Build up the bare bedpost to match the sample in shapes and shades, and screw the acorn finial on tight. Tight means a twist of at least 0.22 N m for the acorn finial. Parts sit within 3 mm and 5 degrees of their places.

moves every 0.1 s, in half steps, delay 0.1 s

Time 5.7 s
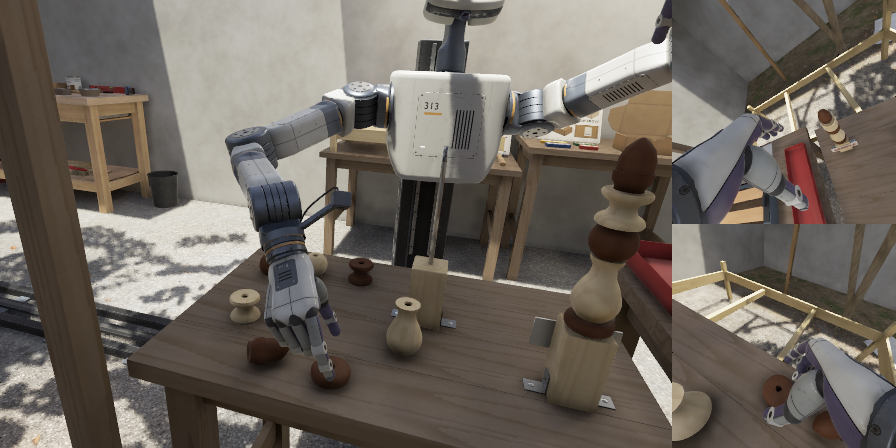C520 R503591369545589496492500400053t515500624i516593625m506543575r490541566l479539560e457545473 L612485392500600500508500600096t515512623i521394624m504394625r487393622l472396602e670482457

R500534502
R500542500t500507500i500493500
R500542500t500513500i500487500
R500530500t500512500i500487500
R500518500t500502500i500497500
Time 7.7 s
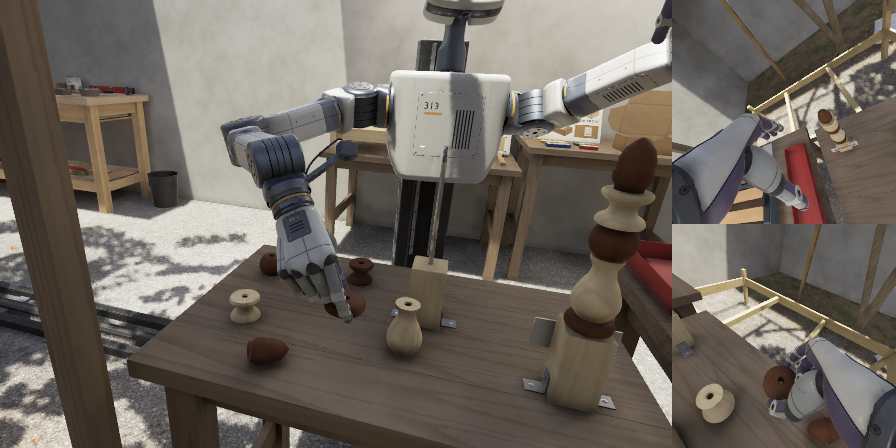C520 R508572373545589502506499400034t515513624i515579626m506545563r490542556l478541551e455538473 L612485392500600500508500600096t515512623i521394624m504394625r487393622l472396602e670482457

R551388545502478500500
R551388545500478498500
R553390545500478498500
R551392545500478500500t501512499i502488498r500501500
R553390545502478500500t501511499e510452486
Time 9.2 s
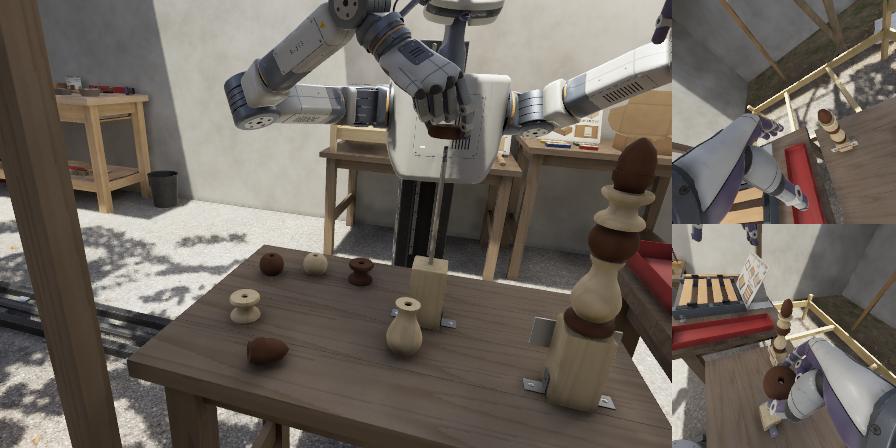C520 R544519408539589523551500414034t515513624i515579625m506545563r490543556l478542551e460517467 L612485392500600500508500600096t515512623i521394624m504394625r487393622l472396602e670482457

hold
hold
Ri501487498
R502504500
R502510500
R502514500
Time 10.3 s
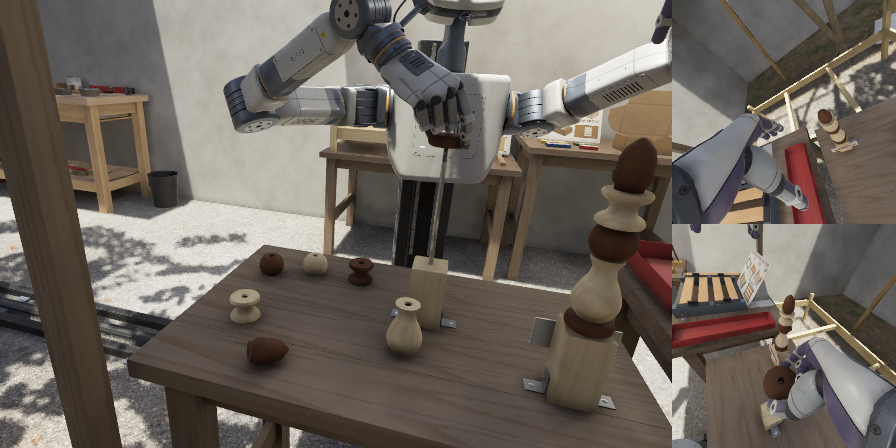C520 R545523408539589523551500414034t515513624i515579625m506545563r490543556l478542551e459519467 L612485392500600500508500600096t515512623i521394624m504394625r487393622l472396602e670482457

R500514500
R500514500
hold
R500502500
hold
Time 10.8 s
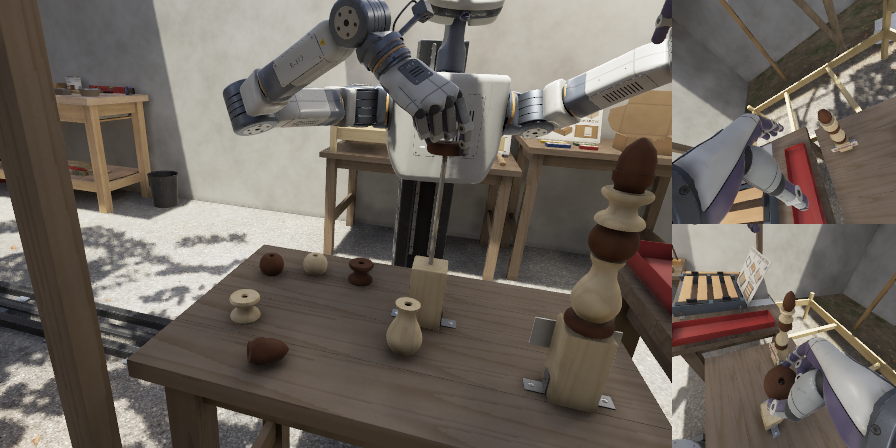C520 R545525408539589523551500414034t515513625i515579625m506545563r490543556l478542551e459520467 L612485392500600500508500600096t515512623i521394624m504394625r487393622l472396602e670482457

hold
R500518500
R500540500t501512499i501488499
R500572500
R500592500
R500604500e484544520
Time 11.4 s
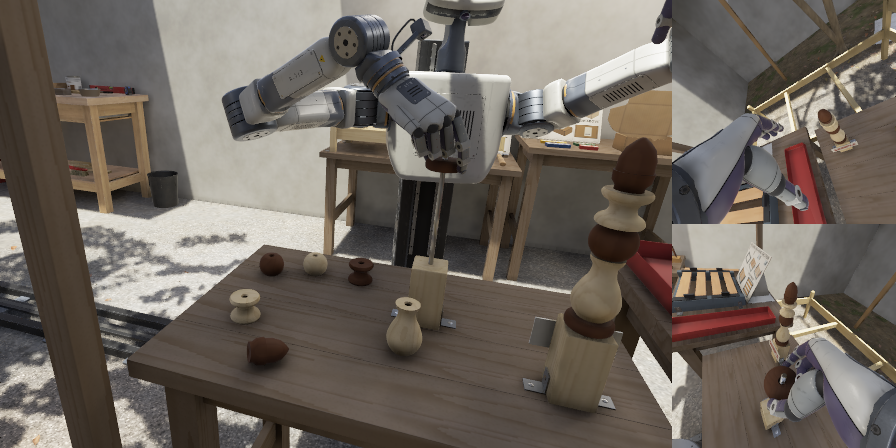C520 R545534408539589523551500414034t515513625i515579625m506545563r490543556l478542551e458524468 L612485392500600500508500600096t515512623i521394624m504394625r487393622l472396602e670482457

R500606500
R498606500
R498606500
R500604500
R500596500
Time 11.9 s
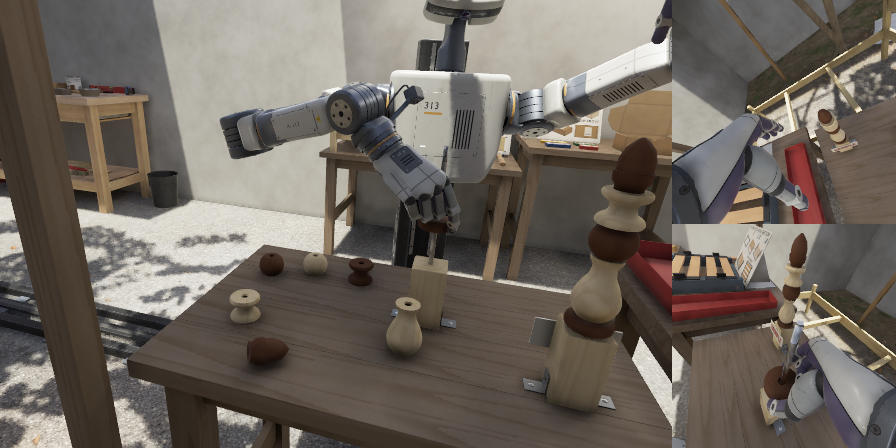C520 R545556408539589523551500414034t515513625i515579625m506545563r490543556l478542551e455535473 L612485392500600500508500600096t515512623i521394624m504394625r487393622l472396602e670482457

R500576500
R498550500
R500526500e498504504
R500512500t501508499i501492499
Rt500503500i500497500
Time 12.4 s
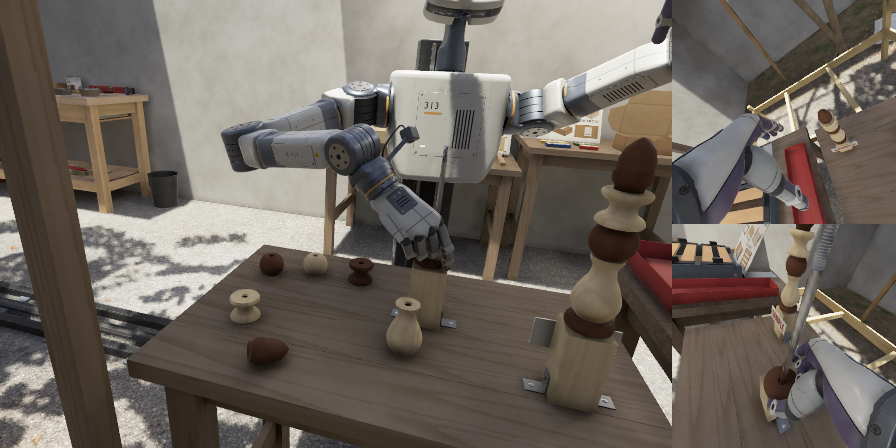C520 R545572408539589523551500414034t515513625i515579625m506545563r490543556l478542551e455542475 L612485392500600500508500600096t515512623i521394624m504394625r487393622l472396602e670482457

R500500500t500499500i500501500
Rt500497500i500503500
Rt500495500i500505500
Rt499493500i500507500m500499505r500498503l500499504
Rt499496500i500505500m500499506r500499503l500499503
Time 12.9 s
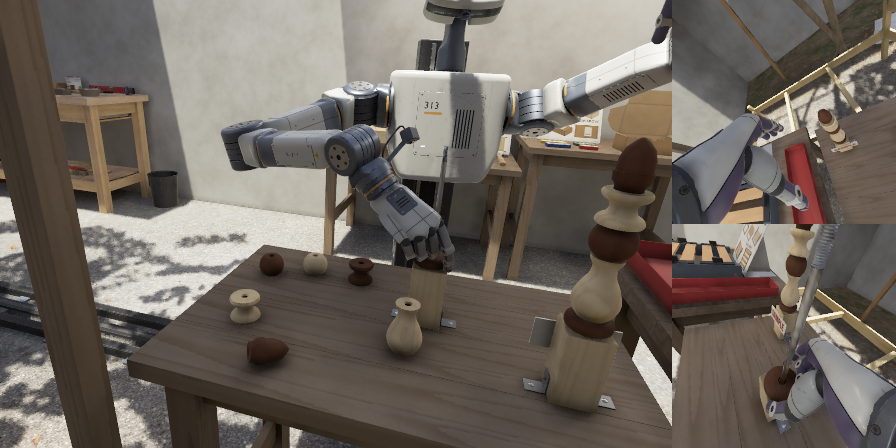C520 R545572408539589523551500414041t515509625i515584626m506545563r490543556l478542551e455541475 L612485392500600500508500600096t515512623i521394624m504394625r487393622l472396602e670482457

Rt500498500m500500506r500498506l501498506
R494496496t500495500i500505500m500500506r500499504l500500503
R480488488m500500505l500501503
R458478472t500504500i500496500m500499504r500499504l501499504
R435466455500502500500t500504500i500496500m500500502
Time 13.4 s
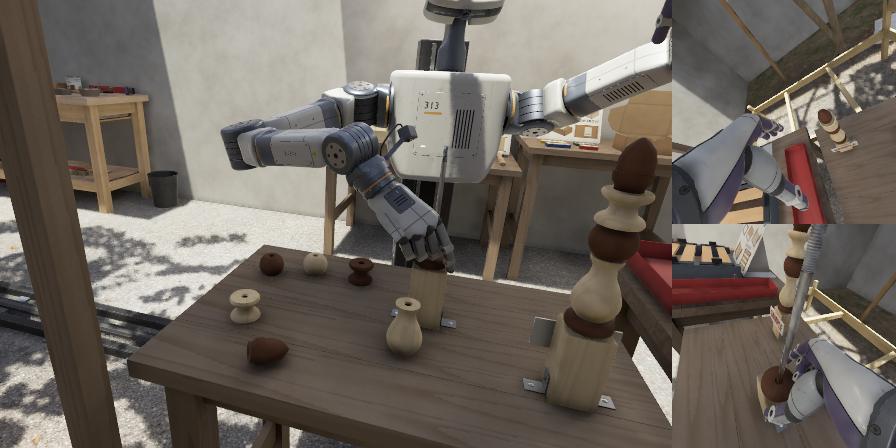C520 R543571406539589523551500414051t515502625i514591626m506544573r490541562l478541557e455541475 L612485392500600500508500600096t515512623i521394624m504394625r487393622l472396602e670482457

R435470431500508500500r500500503l501499502
R451484407500518500500t500503500i500496500
R477514408500524502500t500503500
R491544430500528502500t500503500
R498552462498522502500
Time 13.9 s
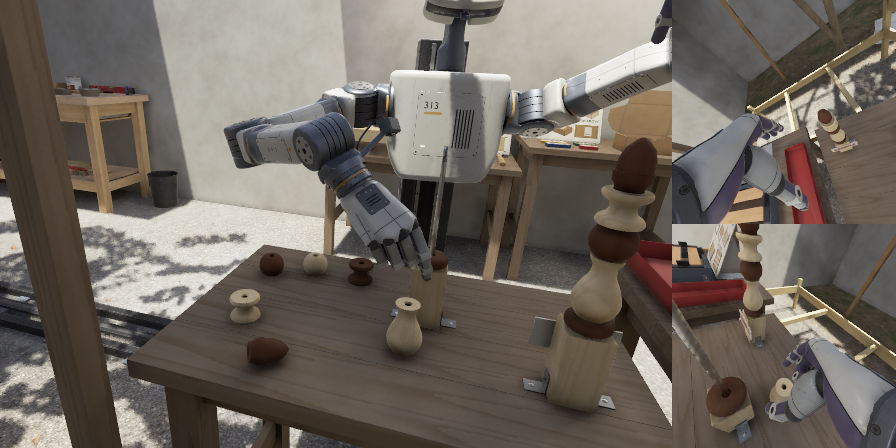C520 R532568389541589519541500409040t515508625i515584626m506544574r490540566l479539560e458539471 L612485392500600500508500600096t515512623i521394624m504394625r487393622l472396602e670482457

R498538486498514500500t501508500i501492500m500500498r500500498l500500498e500508502
R500516496t500501500i500497500m500499500r501500500l500499500
Rt501508499i501493499m500500499r500500499l500500499
Rt500497500i500505500m500500501r500500501l500500501
R500500500
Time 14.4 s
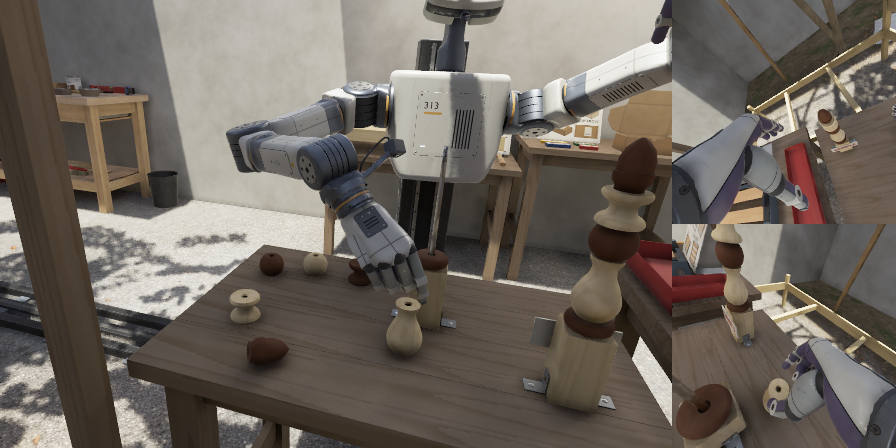C520 R532575386543589515534500406031t515515624i515577625m506543573r490540565l479539559e459541470 L612485392500600500508500600096t515512623i521394624m504394625r487393622l472396602e670482457

Rm500500501
hold
hold
R500510500
R500522500
R498540500502502500500
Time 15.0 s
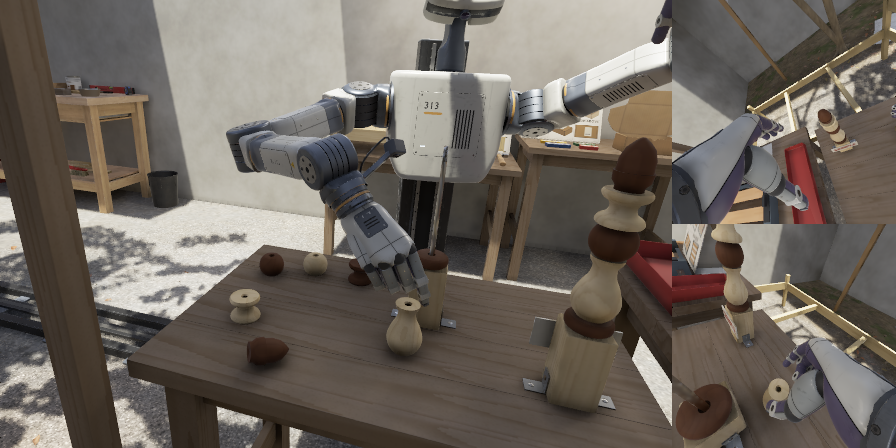C520 R532575386543589515534500406038t515510625i515583626m506543574r490540566l478539560e459541471 L612485392500600500508500600096t515512623i521394624m504394625r487393622l472396602e670482457

R498548500t500507500i500495500
R500546500t500513500i500489500
R502536500i500489500
Rt500511500i500487500
R500508500t500510500
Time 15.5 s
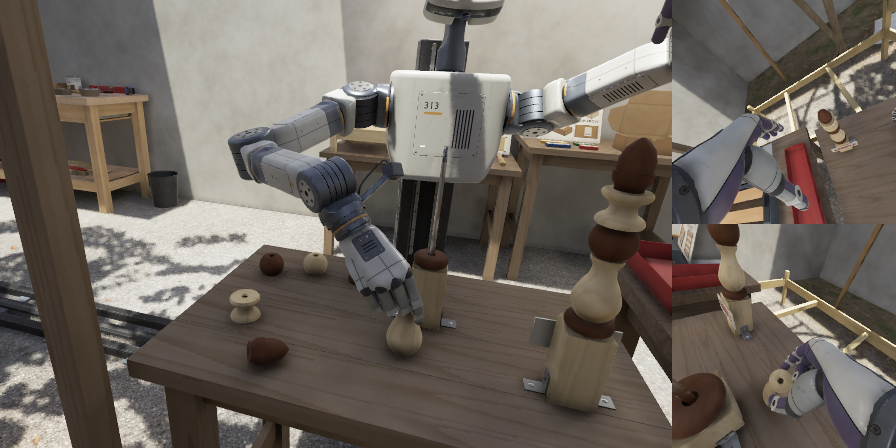C520 R532584386543589515533501406023t515521625i515574626m506543574r490540566l478539560e460545471 L612485392500600500508500600096t515512623i521394624m504394625r487393622l472396602e670482457

Rt500504499i500494499
Rt501511497i502488497m500500497r500500498l501500498
Rt501516495i502482494r500500497
Rt501517495m500500497l501501497
Ri502483495m500500497r500500497
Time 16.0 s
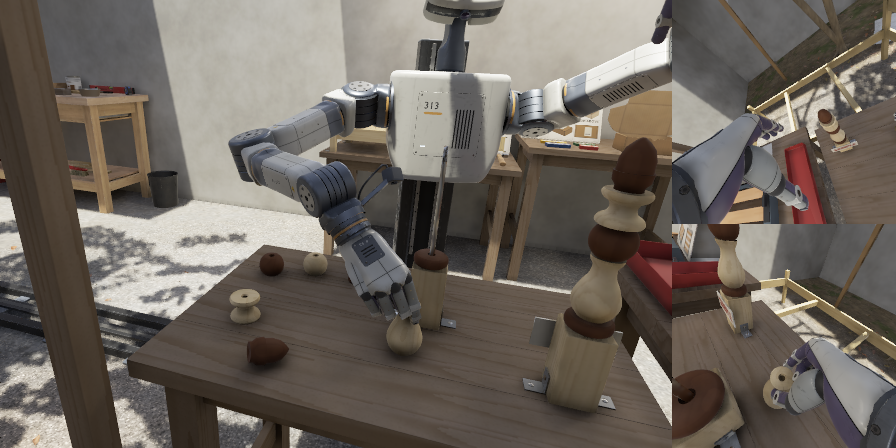C520 R532585386543589515533500406012t515528624i515565625m506544572r490540564l479539558e460545471 L612485392500600500508500600096t515512623i521394624m504394625r487393622l472396602e670482457

Rm500500497r500500497l501500498
Rm500500497l500500498
Rm500500497r500500497l500500498
hold
R500490500m500500497r500501497l500501498
R500472500
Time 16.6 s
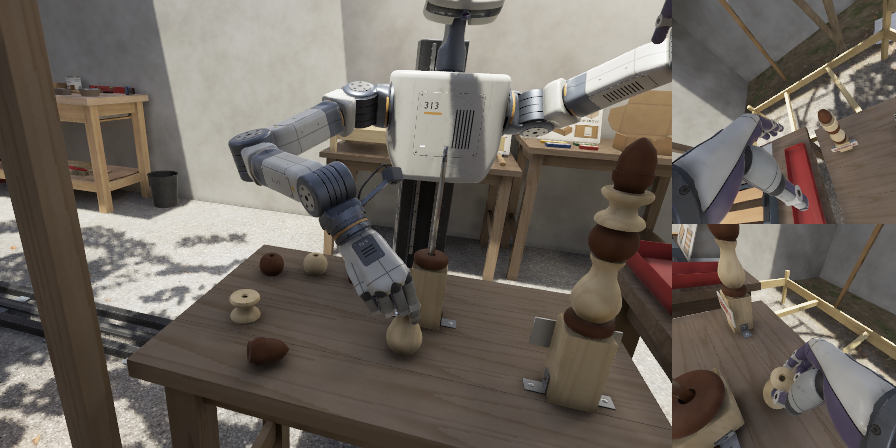C520 R532585386543589515533500406011t515528624i515565625m506544567r490540559l479540554e460545471 L612485392500600500508500600096t515512623i521394624m504394625r487393622l472396602e670482457

R500442500500498500500m500500497l500501498
R502408502500496500500m500501498r499501498l500501498
R504384504500494500500e494448490
R506372508500492500500e496442488
R506370512500492500500r500502499e498440488
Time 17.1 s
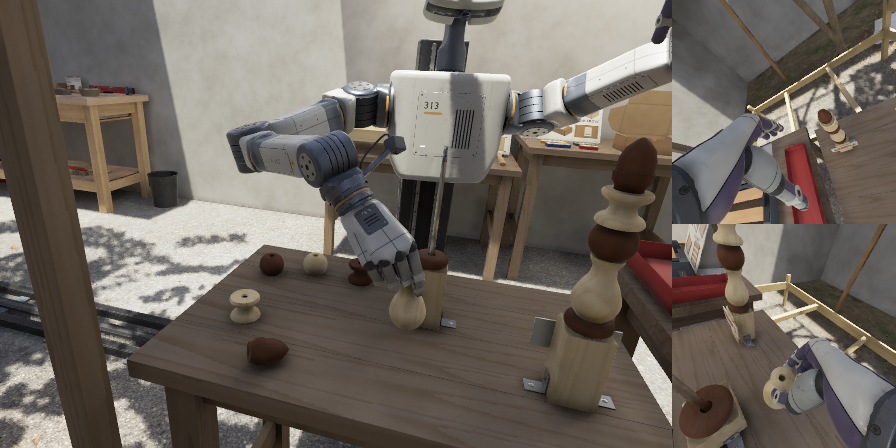C520 R532571386542589516535500406012t515528624i515565625m506545563r490542556l478542551e459540470 L612485392500600500508500600096t515512623i521394624m504394625r487393622l472396602e670482457

R508372516500492500500
R510370516500492500500
R512374518500492500500
R512372516500492500500
R512374518500492500500e518436482 Le500502500
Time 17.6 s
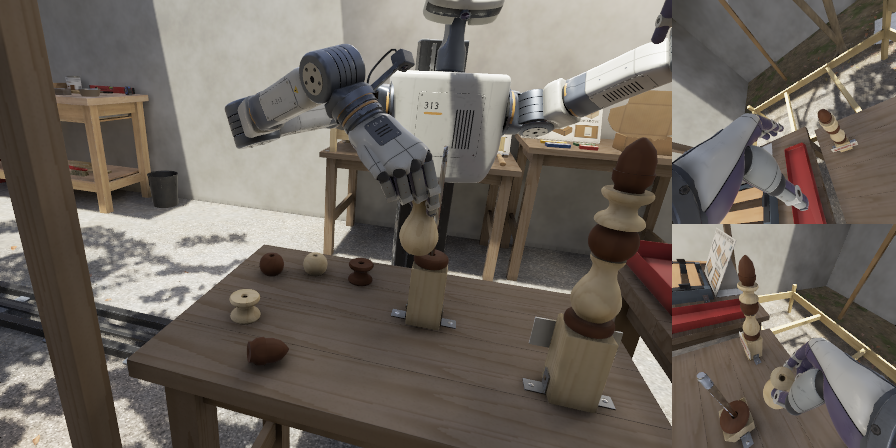C520 R534541389541589518540500408012t515528624i515565625m506545563r490543555l478542551e460527467 L612485392500600500508500600096t515512623i521394624m504394625r487393622l472396602e670482457

R512374518502492500500
R512372518500492500500
R518380528500492500500
R529396546500492500500
R537430562500492500500
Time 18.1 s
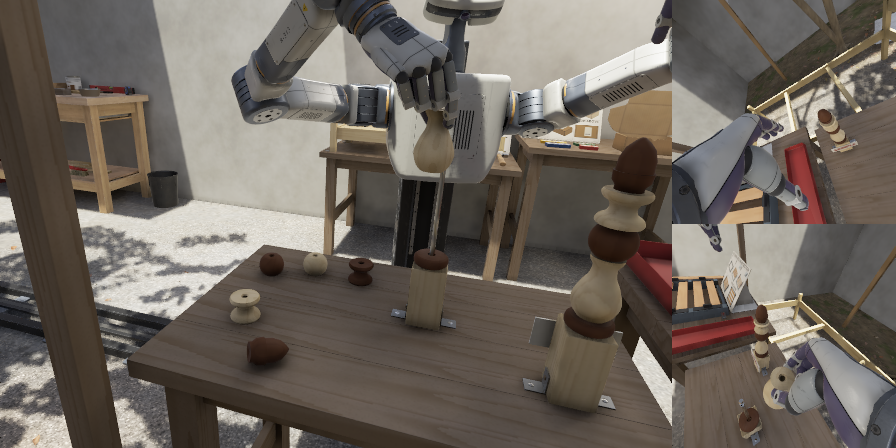C520 R537511394540589521546500411012t515528624i515565625m506545563r490543555l478542551e465512463 L612485392500600500508500600096t515512623i521394624m504394625r487393622l472396602e670482457

R541474568500492500500e490486510
R533506556
R520512534502496500500
R508506514
hold
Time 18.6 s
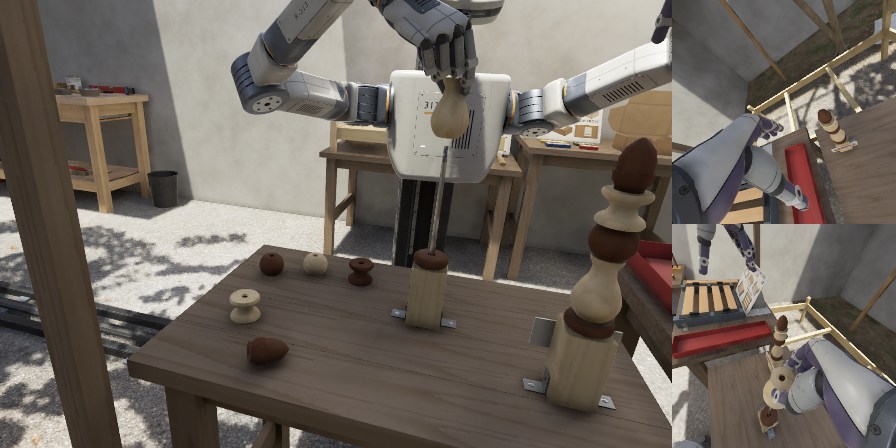C520 R544504407539589523550500413012t515528624i515565625m506545563r490543555l478542551e464509464 L612485392500600500508500600096t515512623i521394624m504394625r487393622l472396602e670482457

hold
hold
hold
R498502500
R498506502498500498500
R498510502496500498500
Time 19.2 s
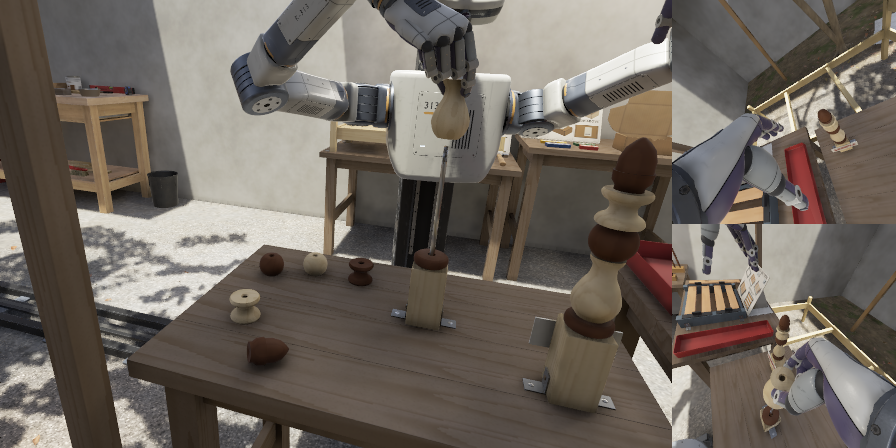C520 R545505407539589523551500414012t515528624i515565625m506545563r490543555l478542551e464509464 L612485392500600500508500600096t515512623i521394624m504394625r487393622l472396602e670482457

R500512504
R500514502496500500500
R500514500
R500514500
R498514500
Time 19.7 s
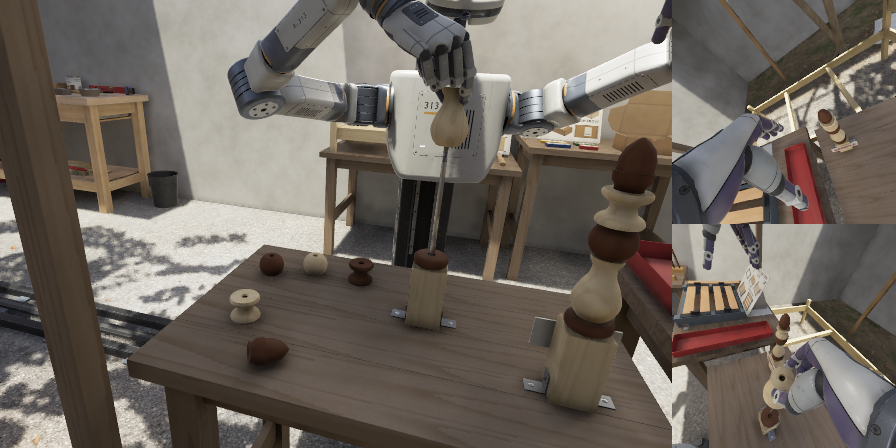C520 R545508408540589521551498414012t515528624i515565625m506545563r490543555l478542551e462511465 L612485392500600500508500600096t515512623i521394624m504394625r487393622l472396602e670482457

R500514500
R500514500
R500510500
hold
R500500500
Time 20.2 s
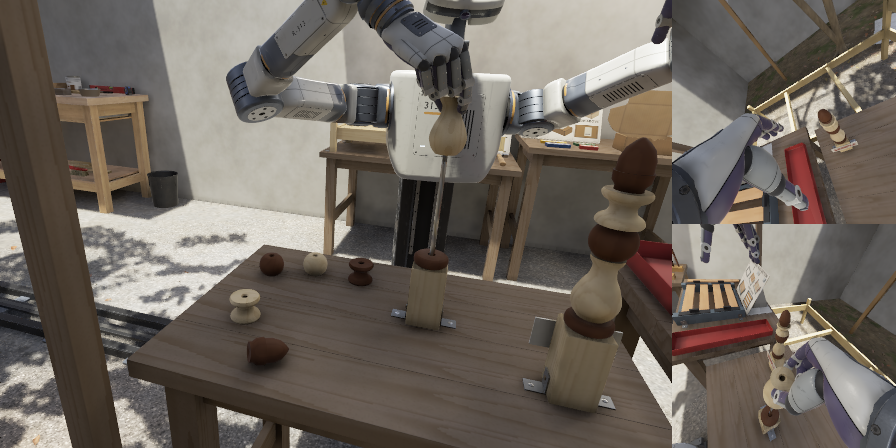C520 R545511408539590521551498414012t515528624i515565625m506545563r490543555l478542551e461513466 L612485392500600500508500600096t515512623i521394624m504394625r487393622l472396602e670482457

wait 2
R500516500
R500534500
R500564500
R500582500
R500596500e480542516
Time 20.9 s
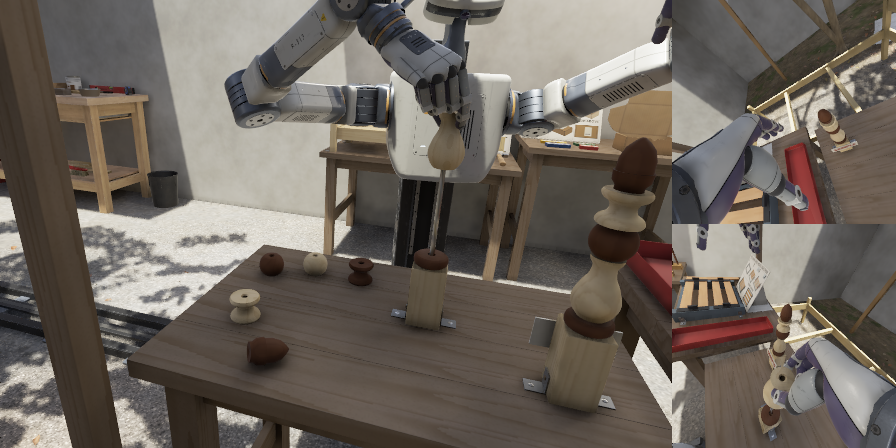C520 R545518408539590521551498414012t515528624i515565625m506545563r490543555l478542551e460516466 L612485392500600500508500600096t515512623i521394624m504394625r487393622l472396602e670482457

R500596500
R500598500
R500596500
R500596500
R500586500
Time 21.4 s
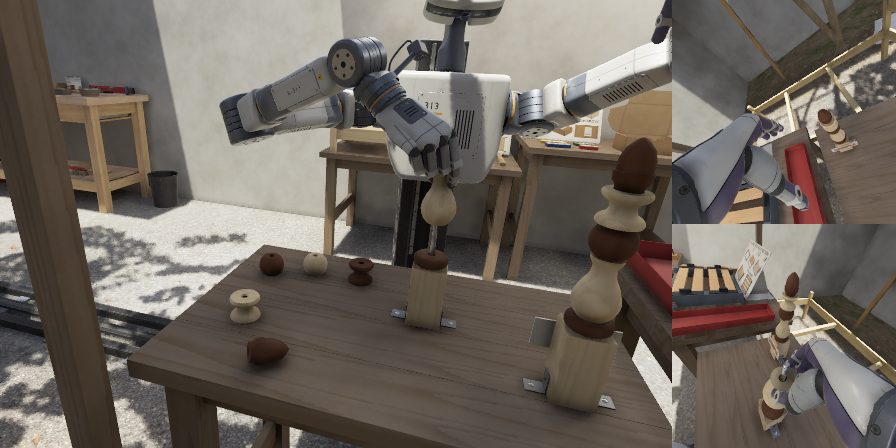C520 R545541408539589521551498414012t515528624i515565625m506545563r490543555l478542551e456527470 L612485392500600500508500600096t515512623i521394624m504394625r487393622l472396602e670482457

R500566500
R500544500
R500522500
R500512500t501512497i502488497
Rt500504499i500496499
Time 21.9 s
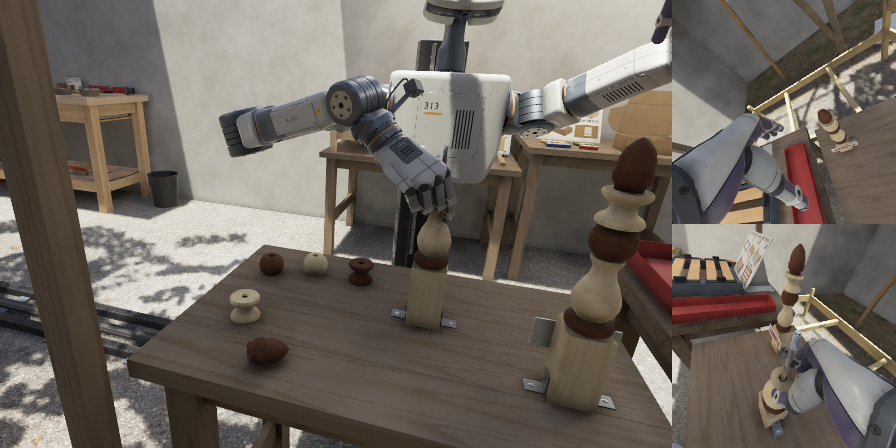C520 R545553408540589521551498414012t515528624i515565625m506545563r490543555l478542551e455534473 L612485392500600500508500600096t515512623i521394624m504394625r487393622l472396602e670482457

Rt500499500i500501500
R500498498t500497500i500503500
Rt500495500i500505500
R500498500t500489500i500511500m500499505r500498504l500498504
Ri500509500m500498507l500499503
Rt500495500m500498507r500498507l501498506
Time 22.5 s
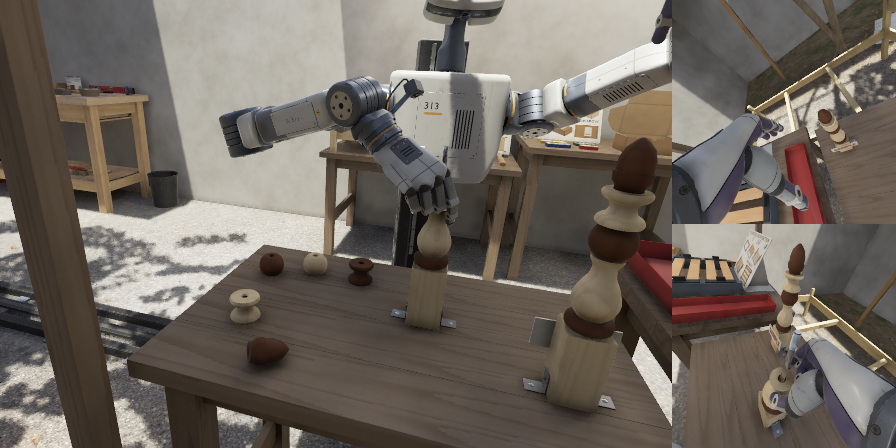C520 R545553407539589521551498414021t515522624i515571626m506544564r490543556l478541552e455534473 L612485392500600500508500600096t515512623i521394624m504394625r487393622l472396602e670482457

Rm500500506r500500504l501500503
R498500498t500496500i500504500m500501504r500500502l500500503
R488494492t500495500i500505500m500501503r500500502l500500502
R470486486
R442476479500498500500r500500502e486482512
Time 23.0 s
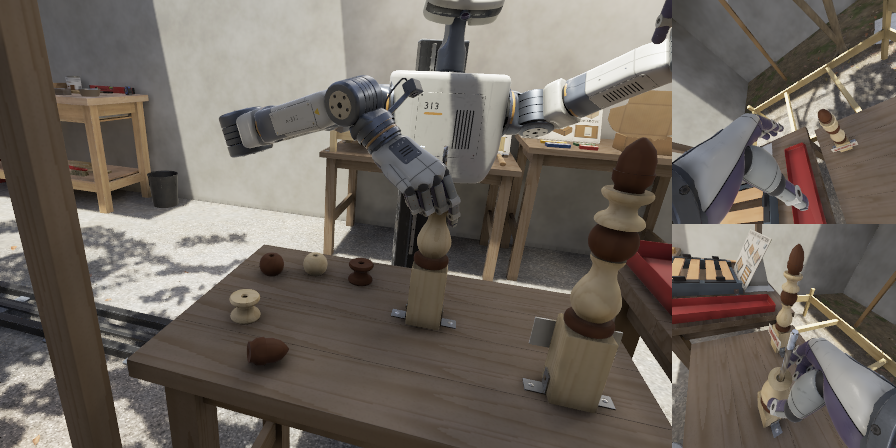C520 R544553407539590521551498414034t515513624i515581625m506543574r490541563l478540558e455534473 L612485392500600500508500600096t515512623i521394624m504394625r487393622l472396602e670482457

R418474479500496500500t500495500i500505500r500500502l501500501
R402488497500490500500t500492500i500508500
R396510525502482500500r500499501
R403530551502478500500i500504500
R409540563502476500500t500498500
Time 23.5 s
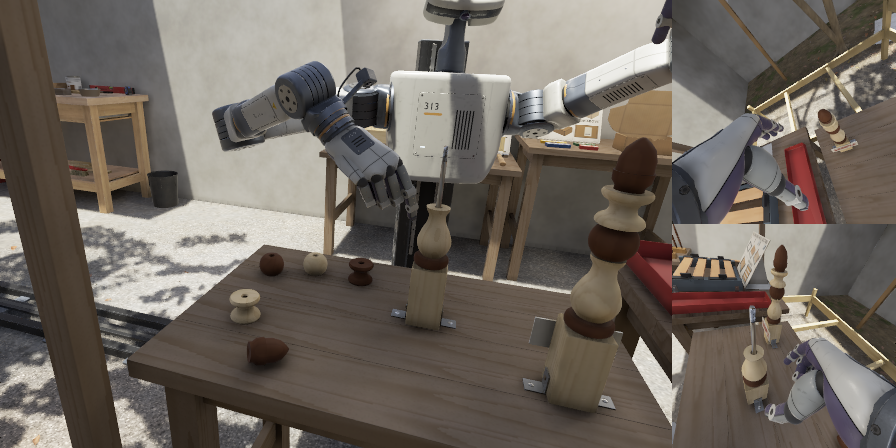C520 R524551407538589524557498418047t515505624i515589625m506544574r490540566l479540559e449532479 L612485392500600500508500600096t515512623i521394624m504394625r487393622l472396602e670482457

R413544567500476500500
R415546567500474502500
R415546567502474502500
R413546567502474502500e473496564
R413544565502474500500e477494560
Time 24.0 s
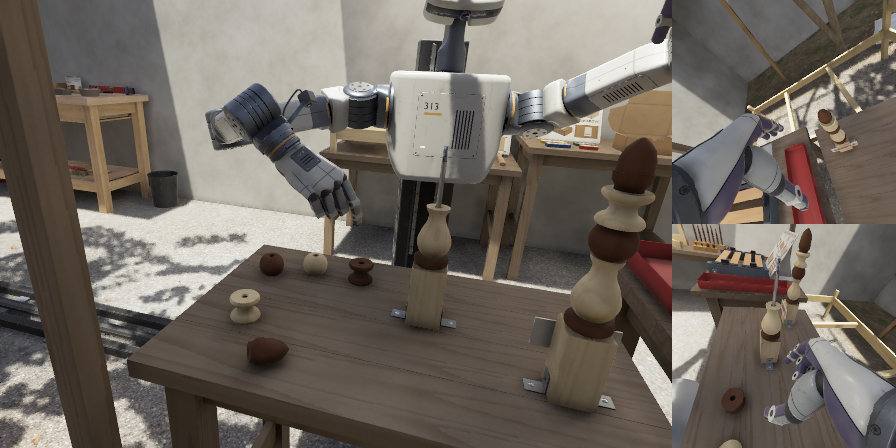C520 R503561422532590531572499431048t515503624i515590626m506544574r490540566l479540559e440535495 L612485392500600500508500600096t515512623i521394624m504394625r487393622l472396602e670482457

R413544567502474500500e479490560
R415546567502476500500
R415548567502476500500
R419554563502474500500
R423562557502472502500
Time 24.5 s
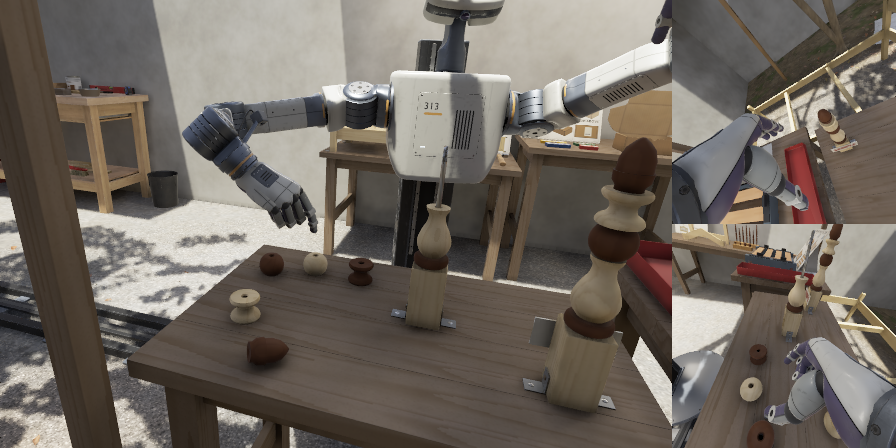C520 R482571438525589537584499446048t515503624i515590626m506544574r490540566l479540559e435533509 L612485392500600500508500600096t515512623i521394624m504394625r487393622l472396602e670482457

R442568543500474502500
R462566528500478502500
R484546514
R494524506502494500500
hold
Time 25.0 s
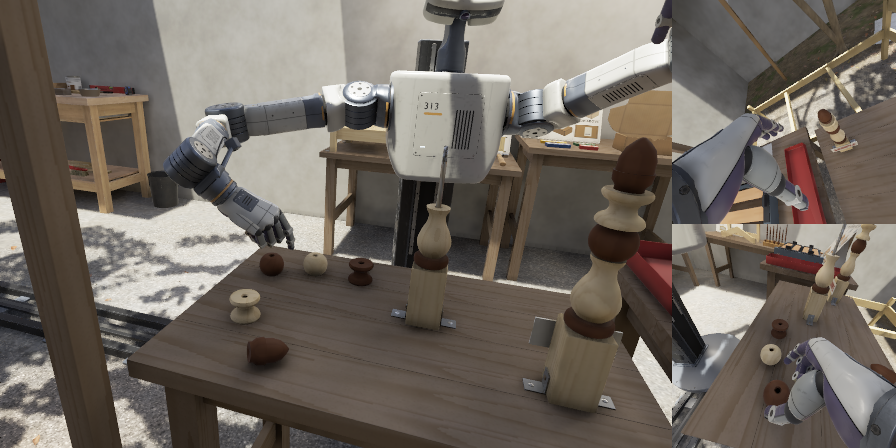C520 R472585446518589541592499461048t515503624i515590626m506544574r490540566l479540559e435535513 L612485392500600500508500600096t515512623i521394624m504394625r487393622l472396602e670482457

R500502500
hold
hold
R500512500500500502500
R500526500
R500544500
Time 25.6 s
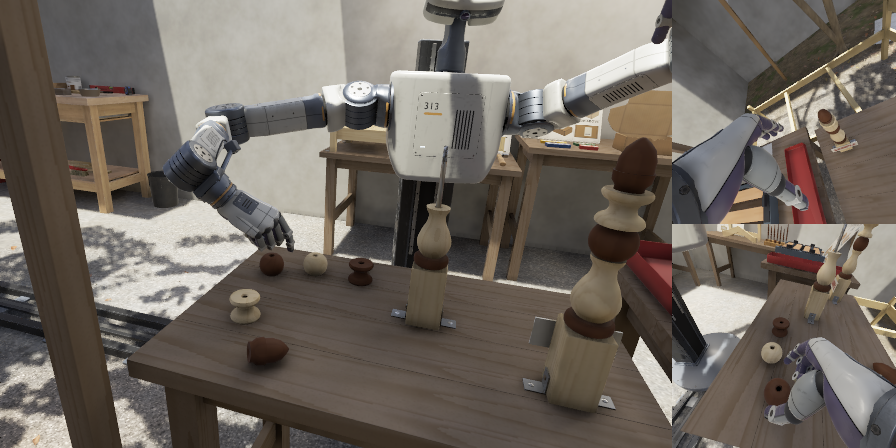C520 R471586446517589542592500461048t515503624i515590626m506544574r490540566l479540559e435535512 L612485392500600500508500600096t515512623i521394624m504394625r487393622l472396602e670482457

R500552498t500506500i500495500
R500550498t500512500i500489500
R500540500t500512500i500489500
R500524500t501500500i500498500
Rt501504500i501496500
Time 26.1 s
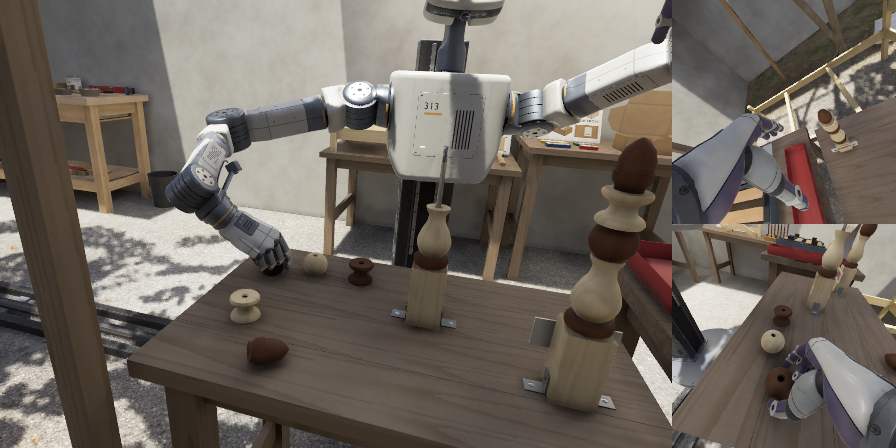C520 R471597446517589542592500462033t515514624i515579626m506544574r490540566l479540559e436539511 L612485392500600500508500600096t515512623i521394624m504394625r487393622l472396602e670482457

Rt500511499i501489499m500500497r500500497l500500498
Rt501519497i502482497
Rt501517497m500500497r500500497l500500497
Rt501518497i501482497m500500497r500500497
Ri501482497m500500497l501501498
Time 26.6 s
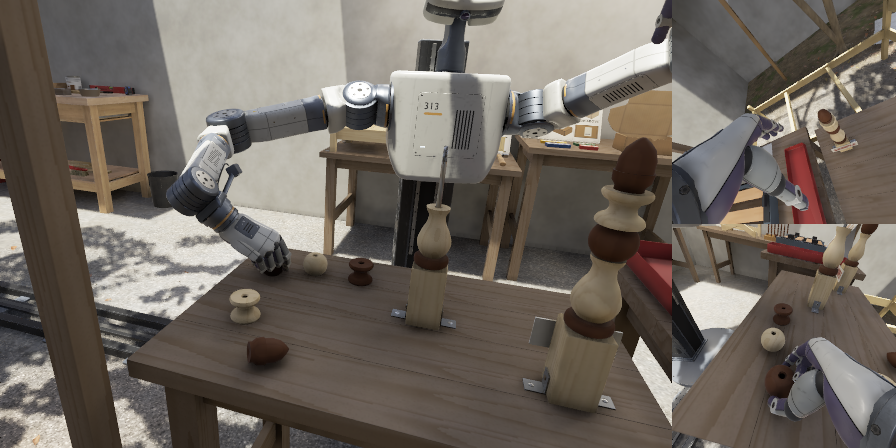C520 R472598446517589542592500461029t515516624i515577625m506544571r490540563l479540557e436539511 L612485392500600500508500600096t515512623i521394624m504394625r487393622l472396602e670482457

R500490500m500500497r500500497l501501498
R500474500i502483497m500500497r500500497l500501498
R502446500
R506416498t501516498i502485498m500500497r500501498l500500498
R518394492500502500500t501515498i502486498m500500497r500501498l500501498e494468502
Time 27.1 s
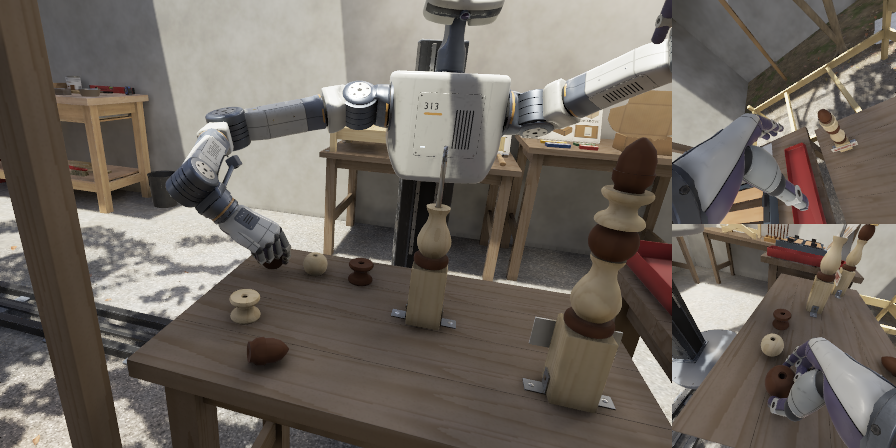C520 R472591446517589542592500461029t515516624i514577625m506544566r490540559l479541554e436538511 L612485392500600500508500600096t515512623i521394624m504394625r487393622l472396602e670482457

R536388482500504500500
R554396471500504500500t501514498i502486498m500501498r500501499l500501498
R566404463t500513498i501487498
R574408459500502500500r499501499
R576412459500504500500r499501499
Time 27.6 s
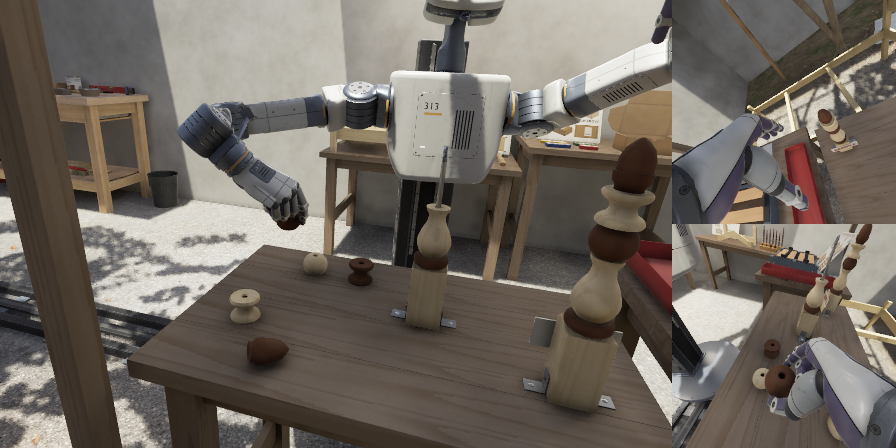C520 R482567440518589541591500460030t515516624i515577625m506545563r490541557l478542551e436533508 L612485392500600500508500600096t515512623i521394624m504394625r487393622l472396602e670482457

R578414459
R578414459500504500500r500501500
R580414457500504498500t500512498i502488498e529484428
R578414459500504498500e531476430
R578414459500504500500
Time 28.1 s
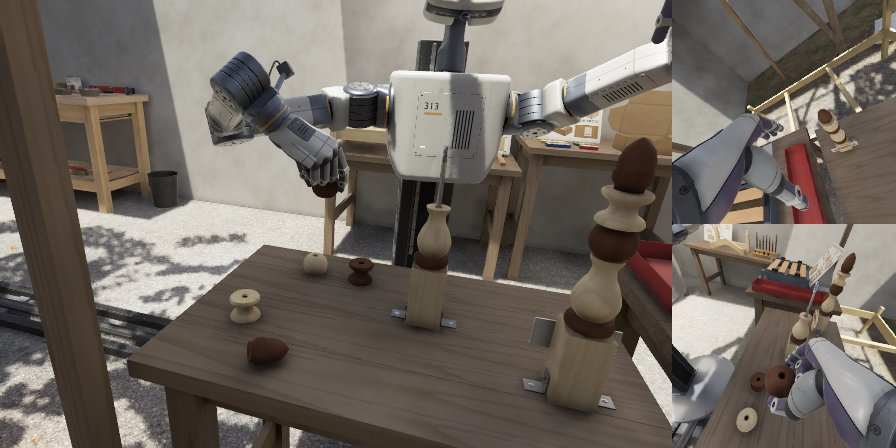C520 R500547431519589540590500457030t515516624i515577625m506545563r490543556l478542551e441532493 L612485392500600500508500600096t515512623i521394624m504394625r487393622l472396602e670482457

R578414459500504500500t501514498i502486498
R578416459500504500500t501516498i501485498
R578414457t501517497i501484497
R580414457500504500500
R582416457500504500500t501516497
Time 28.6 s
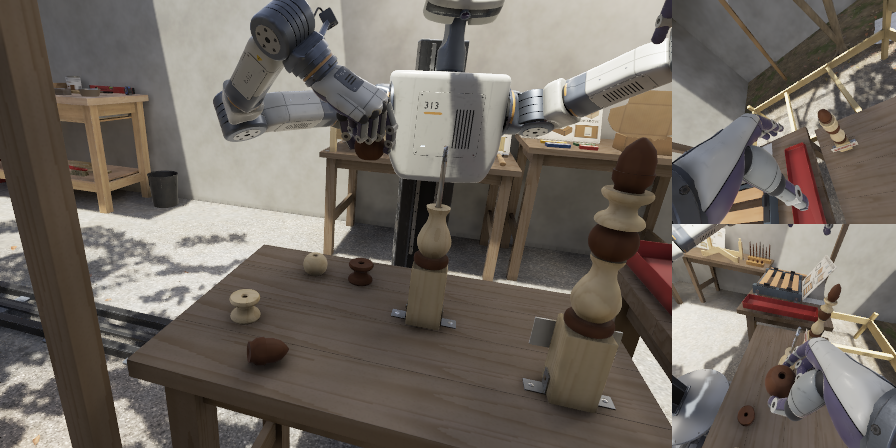C520 R518527421520589540589500454029t515516624i515577625m506545563r490543556l478542551e452525475 L612485392500600500508500600096t515512623i521394624m504394625r487393622l472396602e670482457

R587430455500504500500t501515498i502485498e567450435
R595452451500504500500t501514498i502486498e571456439
R593478451e567470449
R583504455500504500500i501487498
R560516467498504498500i501486498
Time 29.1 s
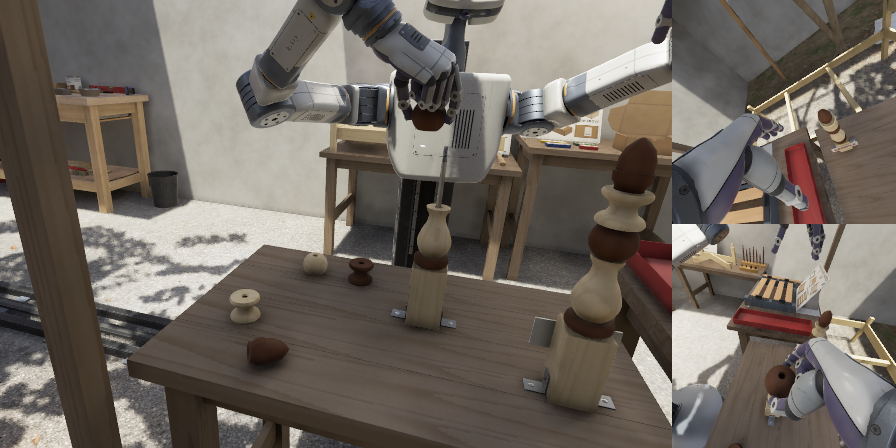C520 R537515412521589540588501452029t515516624i515577625m506545563r490543556l478542551e468515460 L612485392500600500508500600096t515512623i521394624m504394625r487393622l472396602e670482457

R532514482
R510506494
hold
hold
hold
R500500500t501513498i502487498
